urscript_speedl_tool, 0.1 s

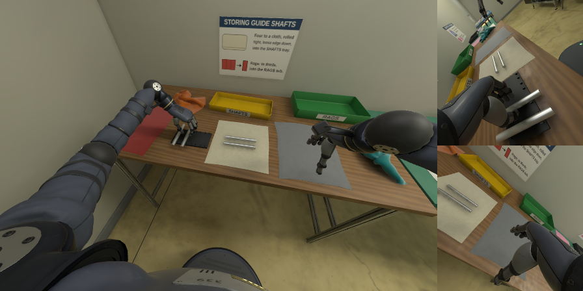R 306 363 287, 0 100 0, 21 0 98, 96, tips 15 -12 123, 21 106 124, 4 106 125, -13 107 122, -28 104 102. L -154 472 511, 0 100 0, -98 0 18, 26, tips 15 -26 124, 21 -68 125, 4 -67 125, -12 -68 121, -27 -70 109. Base. Head 12 48. Camera 1365, 0 74 67, 100 0 0

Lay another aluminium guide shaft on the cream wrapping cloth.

speedl(in_tool([0.000, 0.000, 0.000, 0.00, 0.00, 0.00]), a=5) # right
rq_move(0) # right
set_thumb([0.000, 0.000, 0.000]) # right
set_index([0.000, 0.000, 0.000]) # right
set_middle([0.000, 0.000, 0.000]) # right
set_ring([0.000, 0.000, 0.000]) # right
set_little([0.000, 0.000, 0.000]) # right
speedl(in_tool([0.000, 0.003, 0.035, 0.00, 0.00, 0.00]), a=5) # left
rq_move(186) # left
set_thumb([0.000, 0.000, 0.000]) # left
set_index([0.000, 0.000, 0.000]) # left
set_middle([0.000, 0.000, 0.000]) # left
set_ring([0.000, 0.000, 0.000]) # left
set_little([0.000, 0.000, 0.000]) # left
set_base([0.000, 0.000, 0.00])
set_head([0.00, 0.00])
